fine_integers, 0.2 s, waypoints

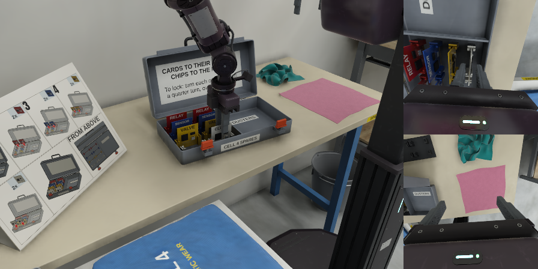R 416 -153 328, 0 0 -100, 0 -100 0, 110. L 247 330 73, 0 0 -100, -100 7 0, 22. Base. Camera -532 871 638, 73 -44 -53, -52 -86 0
41641,-15250,32847,31398,-6,-37,11000,24671,32959,7327,-21435,22958,-18,2190,0,0,0

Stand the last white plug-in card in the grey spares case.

41638,-15258,32852,31409,-8,-21,11000,24742,32844,7259,-21433,22959,-14,2190,8,-4,-1
